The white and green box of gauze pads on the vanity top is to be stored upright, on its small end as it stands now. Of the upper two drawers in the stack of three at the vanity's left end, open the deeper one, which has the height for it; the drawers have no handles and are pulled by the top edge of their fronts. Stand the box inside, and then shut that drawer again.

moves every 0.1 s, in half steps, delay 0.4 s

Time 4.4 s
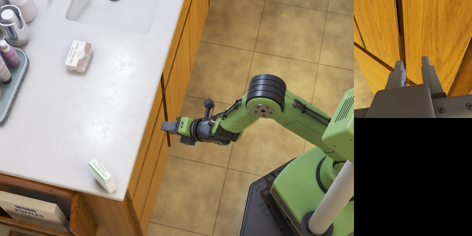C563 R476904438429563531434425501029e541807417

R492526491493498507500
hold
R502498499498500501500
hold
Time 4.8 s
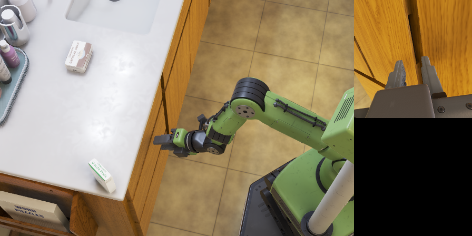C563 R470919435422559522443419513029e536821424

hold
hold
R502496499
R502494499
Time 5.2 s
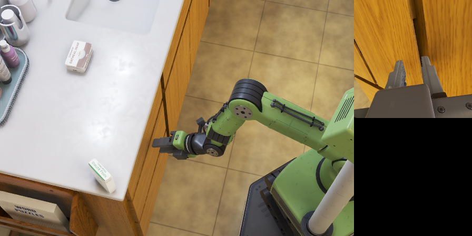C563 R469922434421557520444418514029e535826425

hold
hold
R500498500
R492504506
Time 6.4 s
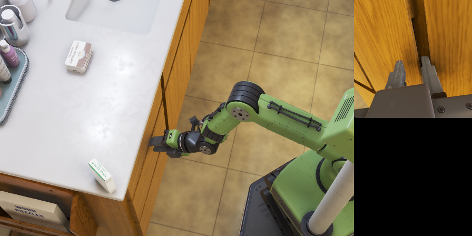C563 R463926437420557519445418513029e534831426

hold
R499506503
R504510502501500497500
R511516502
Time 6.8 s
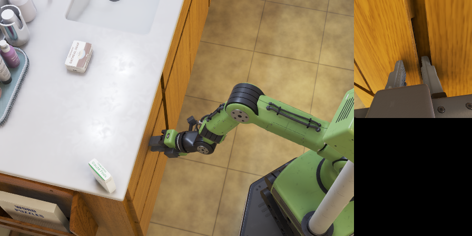C563 R462927437420557519445418513029e534833426

R515512497
R525512495
R539514493499500496497
R551512490
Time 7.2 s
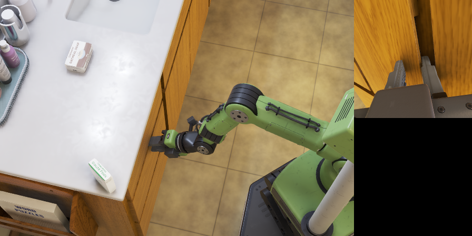C563 R462928438420556519445417513031e533834427

R562512488
R574512484496500483500
R587512482494500473500
R599510479493500464500
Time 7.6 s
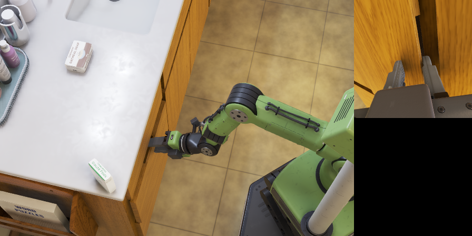C563 R467928436419555519446417513032e534833427

R610510477490500461500
R614508476491500458500
R616508475491500458500
R614506476490500461500
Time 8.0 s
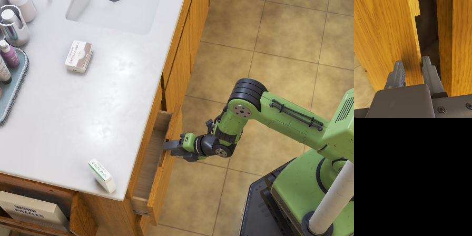C563 R483928433427566518436425515031e536825427

R616502475490500461500
R616500475492500460500
R613498475492500460500
R609496475492500462500
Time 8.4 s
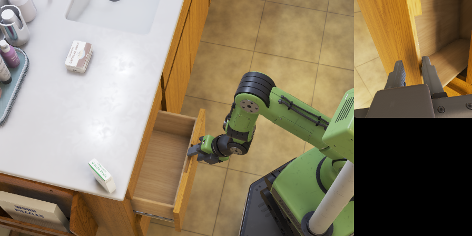C563 R502929428444582514420443519030e539817425

R603496477491500465500
R590496480493500468500
R574496484495500475500
R553496489496500483500
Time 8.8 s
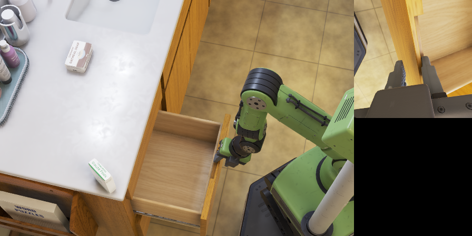C563 R526928423471595507407470522029e543807423

R536496493497500488500
R519496497
hold
hold
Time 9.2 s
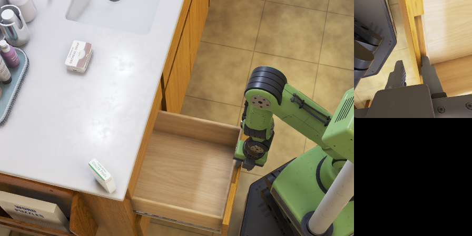C563 R541928419488599503403488523029e545805422

hold
R502480499
R502458499
R495430496498500501500
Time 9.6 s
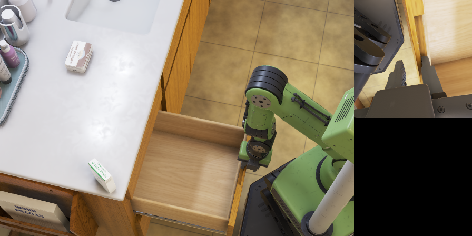C563 R543928419491600502403491523029e545804422

R482414495495502503500
R456410489486506507500
R431416479478510510500
R414422476473514511500
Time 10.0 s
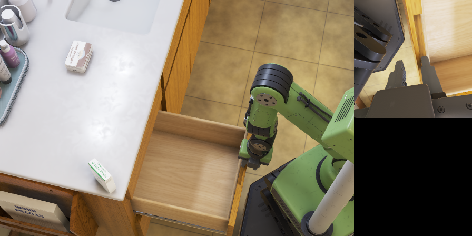C563 R544922418492600502403491523028e547800421

R411424475472514512500
R410426474471514515500
R408426475471514515506
R408428475471514515500
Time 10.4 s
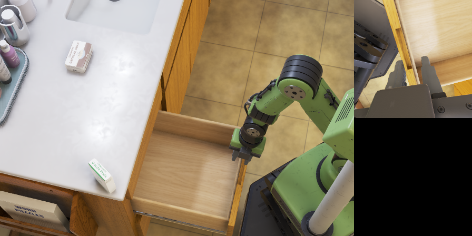C563 R533904416486599492405489529028e562786418

R408428475471514515523
R410428474471512515500
R408428475471512515540
R407428476471514515500
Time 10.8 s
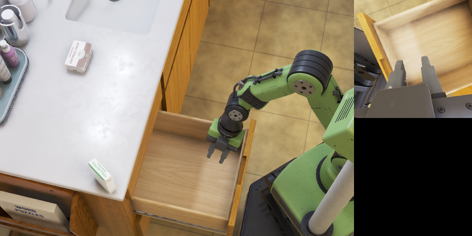C563 R513889410475593474410487542028e567783419

R407430476470514513530
R407430476471514515500
R407430476471514515511
R407428476471514515500
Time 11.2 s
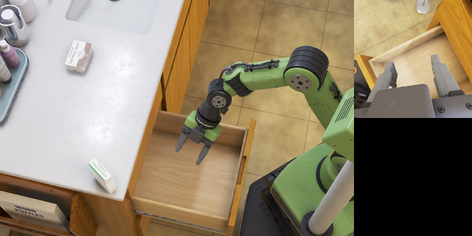C563 R493874406463583459416488552065e566785423

R407428476471514515500
R411432478473514513500
R421438479475512512500
R439452485481510511500
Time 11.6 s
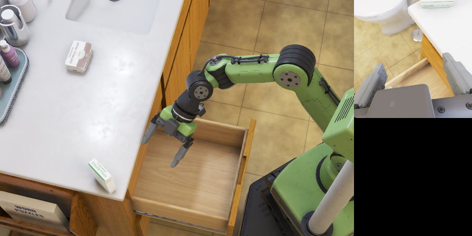C563 R473859401451569447422493563094e560792428

R460466491488506508500
R481482493493504504500
hold
hold
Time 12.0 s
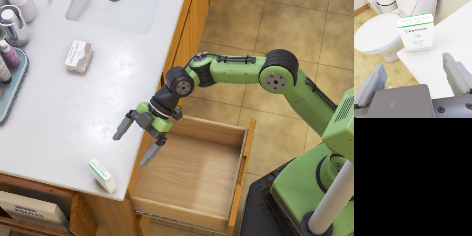C563 R453845397440553440429500571094e551803432

R503496501501500502500
R501498497
R491502487
R479508473498500501500
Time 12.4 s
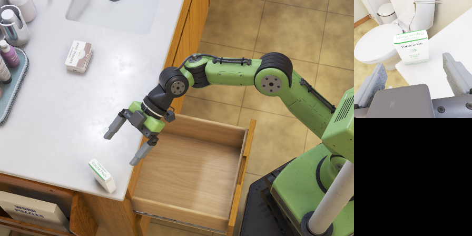C563 R450843396438550440430500572094e550804431

R464514457498500504500
R454516449496500505500
R458518451
R465516459499502503500
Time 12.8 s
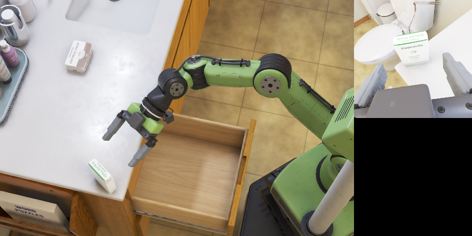C563 R449844395438550440430500572094e549805431

R469514465499502503500
R470514467
R474514472
R480510477
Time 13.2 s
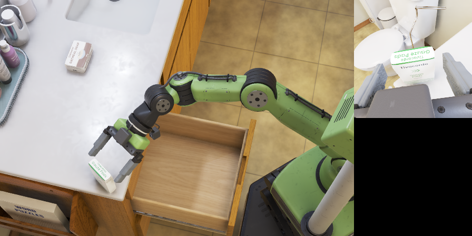C563 R438849384437547439430500572094e539814424

R489504488
hold
hold
R504498499500500500479
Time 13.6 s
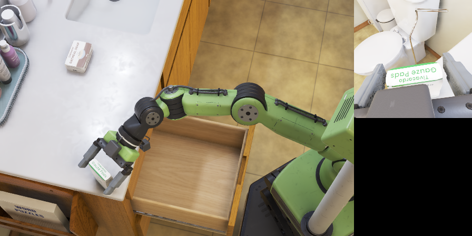C563 R433852378436547439430500572094e535820419

hold
hold
hold
R503496501
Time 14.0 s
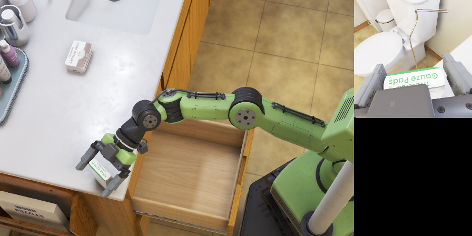C563 R432852377436547439431500572094e533823417

hold
hold
R504496499500500500497
hold
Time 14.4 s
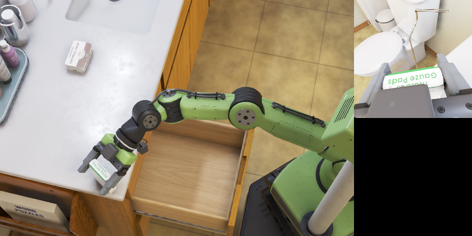C563 R432852377436547439431500572076e533823417

hold
hold
hold
hold
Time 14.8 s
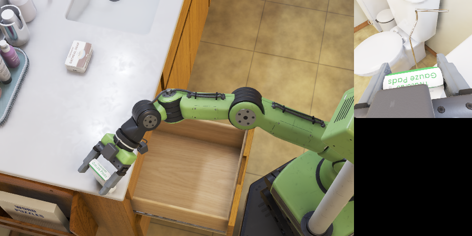C563 R432852378436547439431500572076e533823417

hold
hold
R506478501
R513460505
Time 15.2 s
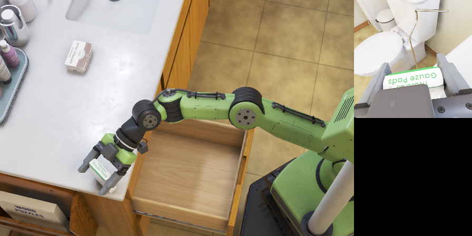C563 R432852378436547439431500572076e533823417

R527440515
R546434525501500502500
R572452536
R593482546
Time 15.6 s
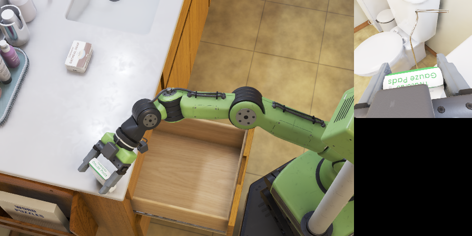C563 R433849378436547439431500572076e534820418

R604498551
R604502551499500498500
R603510549
R600520548500500500500
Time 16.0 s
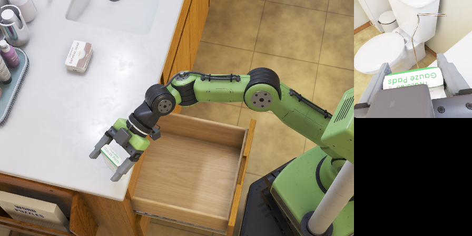C563 R444840384436547439431499572076e542808423

R592540544
R582562539
R558584529
R539600519500500500500
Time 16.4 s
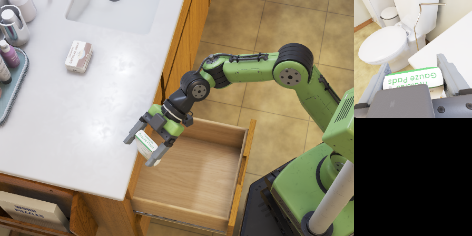C563 R468842395435547440432499573076e563791432

R521606510
R509608506
R501610502
R500612500
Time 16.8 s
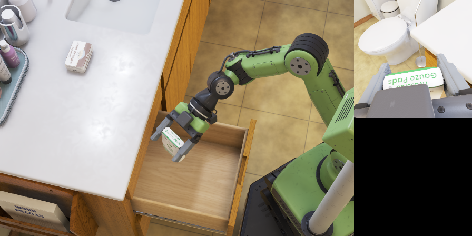C563 R480856401435546440432499573076e568791436

R500610500
R501610502
R500608500
R500610500
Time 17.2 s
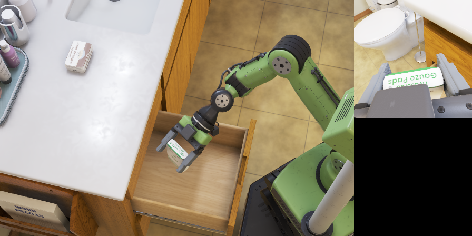C563 R481880403435546440432499573076e560804444

R500610500
R499610503
R498608501
R498606501
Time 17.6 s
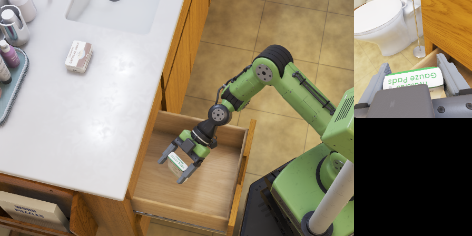C563 R481904403435546440432499573076e552823450

R497602502
R497594502
R498572501502502499500
R500544500
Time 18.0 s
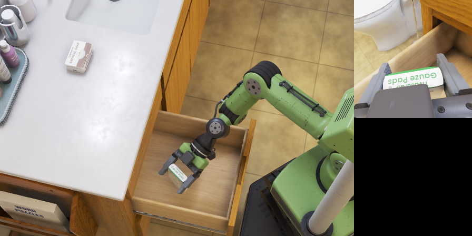C563 R480928403435546440432499573076e548846451

R500518500
hold
hold
hold
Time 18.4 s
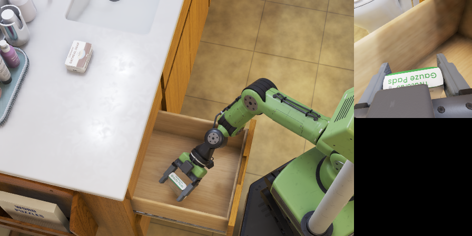C563 R479946403435547440432499573076e548866449

hold
hold
R498498501
hold
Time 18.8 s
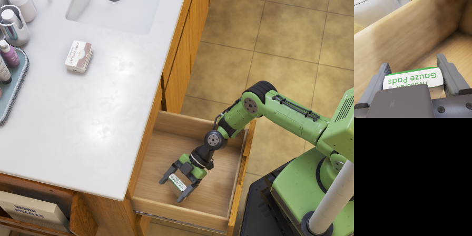C563 R479948403435547440432499573076e548868448

hold
hold
R504512499
R506526498497500499500
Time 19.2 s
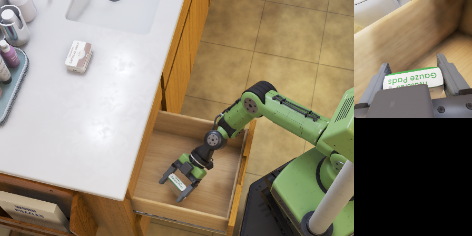C563 R479948403435547440432499574076e548868448

R505530497
R503524498
R502516499
R503510501
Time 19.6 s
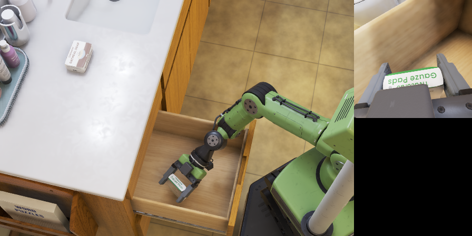C563 R479951403435547440432500573076e549872448

R503504501
hold
hold
R500500500500500500519
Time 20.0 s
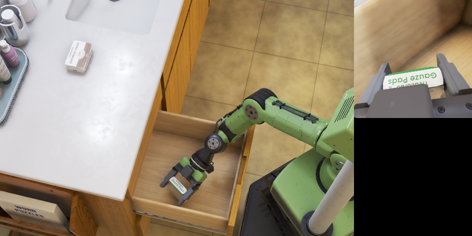C563 R479955403435547440432500573076e550876446

hold
hold
hold
hold
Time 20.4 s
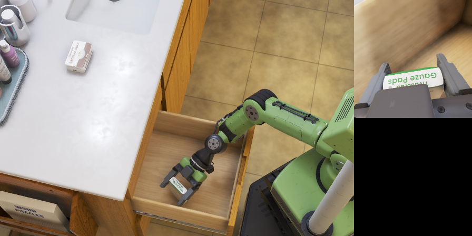C563 R479955403435546440432501573076e550877446

R503496501
R503486501
R503470501
R500444500503500501500
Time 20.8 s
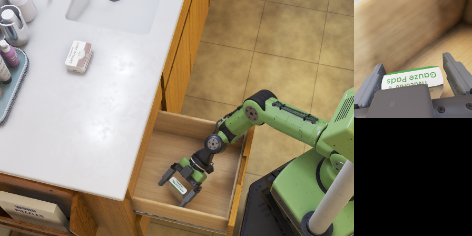C563 R479956403435546440432501573094e550877446

R502418499504498499500
R506404498511494495500
R510402501522490490500
R514406500529486485500
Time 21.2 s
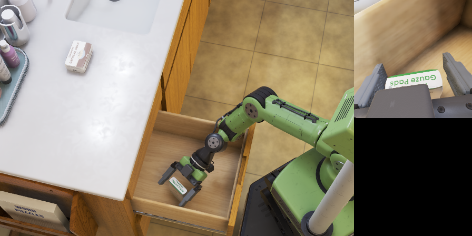C563 R479950403435547440432500574094e549871448

R519412499530484484500
R529422504532482483494
R543436510533482485500
R562452514533484485469
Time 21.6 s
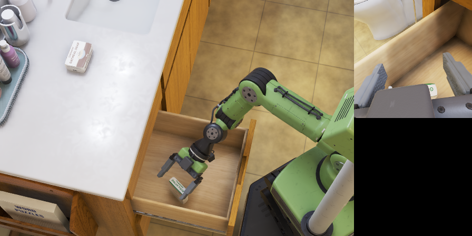C563 R481933403440556443429496570094e545850448

R583468519532484483500
R598484523532482483466
R611496529532484483500
R617502530532484483472
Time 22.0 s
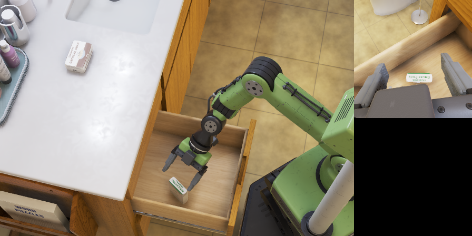C563 R488918404454575452420489559082e544821439

R619504531532484483500
R619504531530484484500
R619502531530484484500
R607506530530484484500
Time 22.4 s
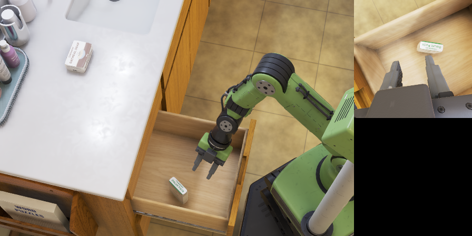C563 R512916410470590469412487546027e550802430

R581514523527486487500
R550526517524488489500
R522536512522490490500
R504540507516492492500
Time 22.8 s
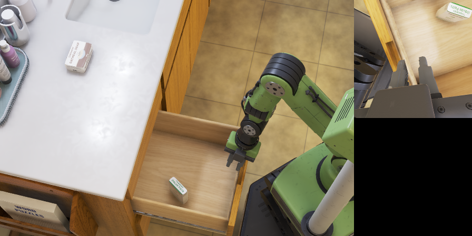C563 R533916416481597484407488534021e554796426

R499536503508496494500
R501524502
hold
R502500499
